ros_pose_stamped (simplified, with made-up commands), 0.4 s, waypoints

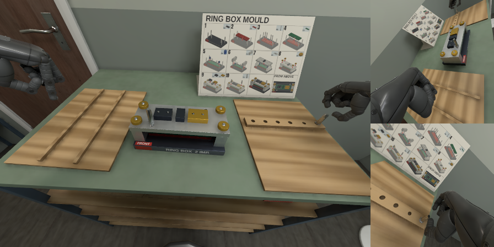R 504 -490 70, 8 -1 -100, 99 -14 8, 12, tips 18 27 106, 17 66 108, 6 43 75, -10 41 66, -21 39 60. L 508 279 153, 0 0 -100, -60 80 0, 0, tips 21 -44 80, 17 -47 124, 6 -43 75, -10 -41 67, -23 -38 60. Base. Head -4 30. Camera 225 -8 338, 69 -7 -72, -8 -100 2
right_pose: {position: {x: 0.5037, y: -0.4902, z: 0.0696}, orientation: {x: 0.753, y: 0.656, z: 0.030, w: 0.030}}
right_gripper: {position: 0.0125}
right_thumb: {thumb_x: 0.0177, thumb_y: 0.0273, thumb_z: 0.1063}
right_index: {index_x: 0.0174, index_y: 0.0662, index_z: 0.1080}
right_middle: {middle_x: 0.0065, middle_y: 0.0433, middle_z: 0.0745}
right_ring: {ring_x: -0.0096, ring_y: 0.0405, ring_z: 0.0656}
right_little: {little_x: -0.0214, little_y: 0.0388, little_z: 0.0597}
left_pose: {position: {x: 0.5084, y: 0.2793, z: 0.1533}, orientation: {x: 0.316, y: -0.949, z: -0.002, w: 0.000}}
left_gripper: {position: 0.0000}
left_thumb: {thumb_x: 0.0211, thumb_y: -0.0442, thumb_z: 0.0802}
left_index: {index_x: 0.0173, index_y: -0.0469, index_z: 0.1242}
left_middle: {middle_x: 0.0062, middle_y: -0.0435, middle_z: 0.0747}
left_ring: {ring_x: -0.0104, ring_y: -0.0406, ring_z: 0.0665}
left_little: {little_x: -0.0226, little_y: -0.0385, little_z: 0.0601}
base: {forward: 0.0000, left: 0.0000, turn_left: 0.000}
head: {pan: -0.078, tilt: 0.525}

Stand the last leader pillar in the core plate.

right_pose: {position: {x: 0.5038, y: -0.4876, z: 0.0376}, orientation: {x: 0.754, y: 0.656, z: 0.030, w: 0.030}}
right_gripper: {position: 0.0128}
right_thumb: {thumb_x: 0.0177, thumb_y: 0.0268, thumb_z: 0.1067}
right_index: {index_x: 0.0174, index_y: 0.0658, index_z: 0.1080}
right_middle: {middle_x: 0.0065, middle_y: 0.0439, middle_z: 0.0738}
right_ring: {ring_x: -0.0097, ring_y: 0.0408, ring_z: 0.0648}
right_little: {little_x: -0.0212, little_y: 0.0388, little_z: 0.0598}
left_pose: {position: {x: 0.5084, y: 0.2792, z: 0.1534}, orientation: {x: 0.316, y: -0.949, z: -0.001, w: 0.000}}
left_thumb: {thumb_x: 0.0211, thumb_y: -0.0444, thumb_z: 0.0802}
left_index: {index_x: 0.0170, index_y: -0.0483, index_z: 0.1246}
left_middle: {middle_x: 0.0061, middle_y: -0.0433, middle_z: 0.0750}
left_ring: {ring_x: -0.0101, ring_y: -0.0402, ring_z: 0.0668}
left_little: {little_x: -0.0226, little_y: -0.0385, little_z: 0.0600}
base: {forward: 0.0000, left: 0.0001, turn_left: 0.000}
head: {pan: -0.076, tilt: 0.525}
